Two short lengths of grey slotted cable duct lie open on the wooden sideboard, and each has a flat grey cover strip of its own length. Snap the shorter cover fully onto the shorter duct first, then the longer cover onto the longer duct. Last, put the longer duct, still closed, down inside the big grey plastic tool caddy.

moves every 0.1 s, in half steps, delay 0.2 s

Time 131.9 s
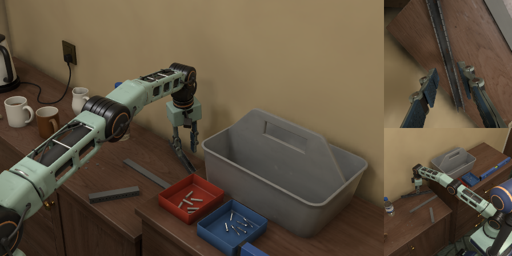C530 R505711577508599515408513462038e456638490

hold
R500512502
R498526502
R498536502
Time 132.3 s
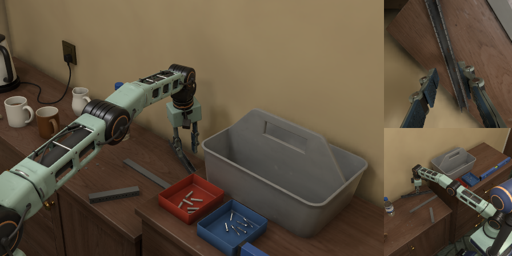C530 R505711577509598515408514464038e456639490

R500538500
R500532500
R500522500
hold
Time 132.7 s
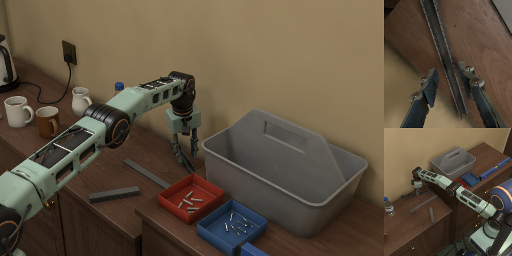C530 R505718578509598515408514464038e456641491

R500502500
hold
R500500500500500500477
R500500500
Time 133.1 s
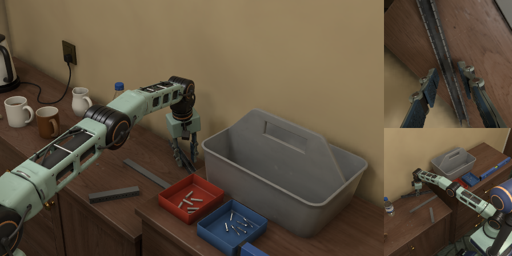C530 R505721578509598515408514464038e456642491

hold
hold
hold
hold
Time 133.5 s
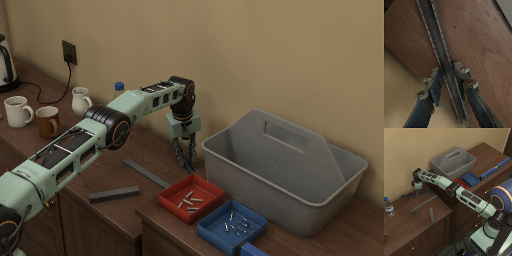C530 R505721578509598515408514464020e456642491

R500500500500500500495
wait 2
R495500495500494500500
R488498488500488500500
R480496481500482500500
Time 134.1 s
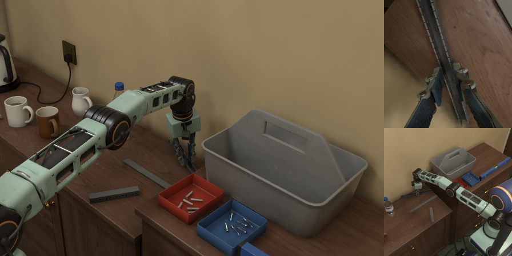C530 R505721578509598515408514463019e456642491

R476496478498478500500
R471496473498472500500
R468498471500470502500
R468500471500472502500
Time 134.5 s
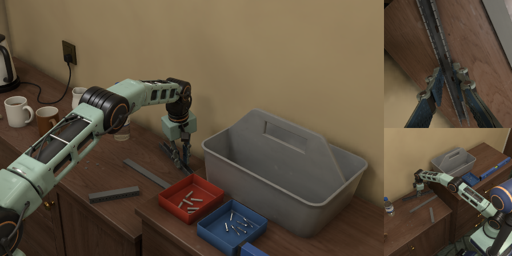C530 R500720574507598516415514450019e456629488

R473502474498476500500
R481504483498482500500
R488502488500486500500
R493502493
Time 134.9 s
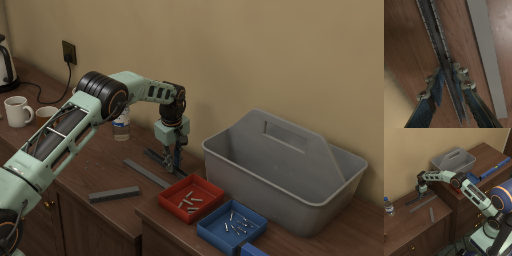C530 R494721568503598517426514434019e456618483

R498500498500498500518
hold
hold
hold
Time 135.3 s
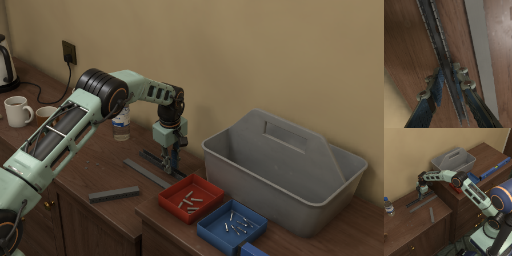C530 R492721567502598518430514430023e457616482

hold
hold
R498480498498500500505
R493458495
R479442483496498501500
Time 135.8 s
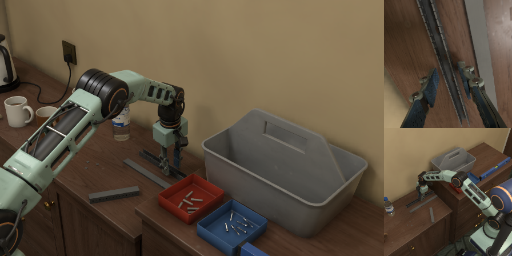C530 R492721567502598518430514430038e457616482

R464444470492496501500
R455468463484496501500
R453500462476498502500
R464524470478500504500
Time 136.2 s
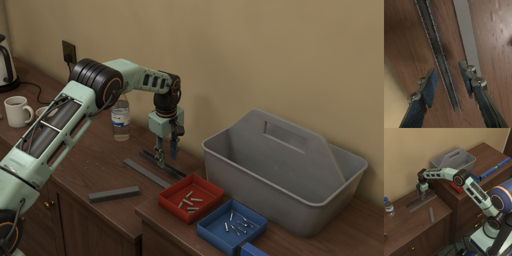C530 R488710563502599515431512429042e453608479

R478534482486500502500
R490524490
hold
hold
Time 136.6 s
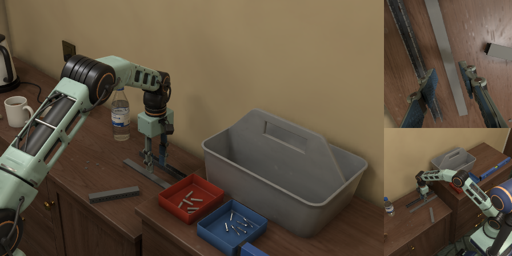C530 R480713557500600501431501428042e450608481

hold
R503514504
R505528505
R505536505
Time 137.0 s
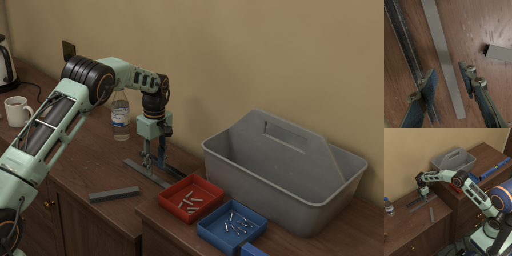C530 R480714556500600500431500427042e450608481

R503534504
R500528500
R500520500
R500512500
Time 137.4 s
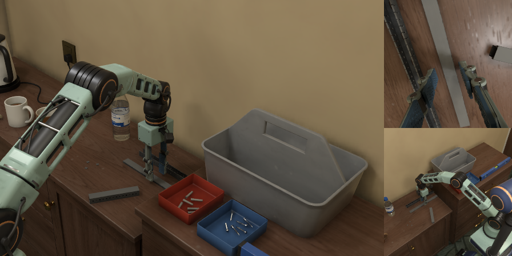C530 R481721557500600500431500427042e451613484

hold
hold
R500500500500500500471
hold
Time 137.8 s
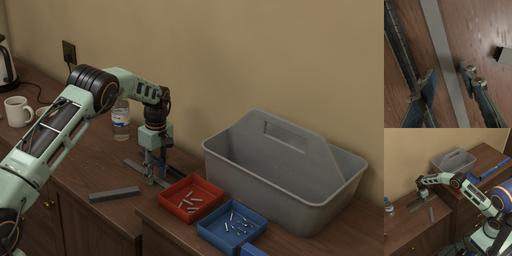C530 R481724557500600500431500427042e451614484

hold
hold
hold
hold
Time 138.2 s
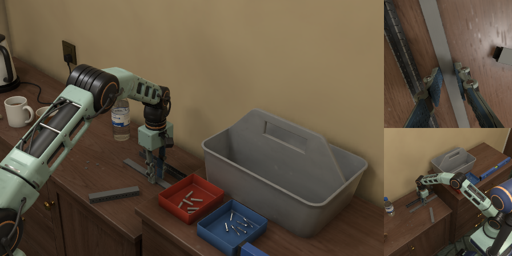C530 R481724557500600500431500427023e451614484

hold
hold
R500496500
R502474502
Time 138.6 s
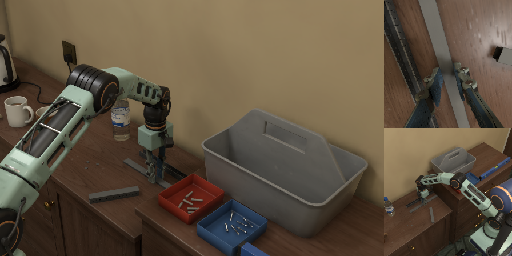C530 R481724557500600500431500427023e451614484

R509452505500502500500
R521442515
R528452519498502500500
R519474515
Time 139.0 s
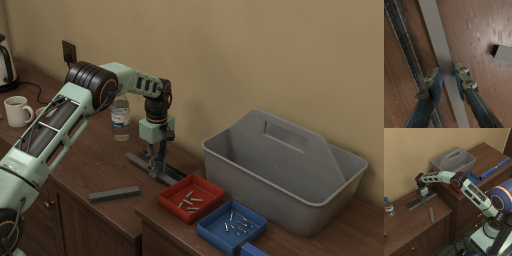C530 R482717558500600501431501428023e451612483

R505492505
hold
hold
R510506508512502490500
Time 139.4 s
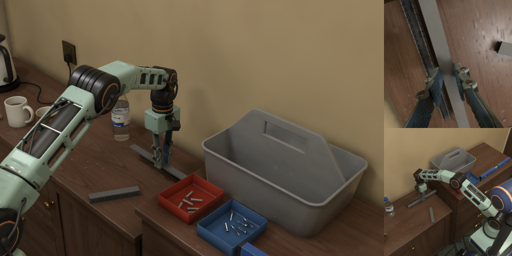C530 R485711560500600500430500428023e452615484

R518512519522502478500
R520518521528500473500
R518524521526500475500
R513522514516500485500
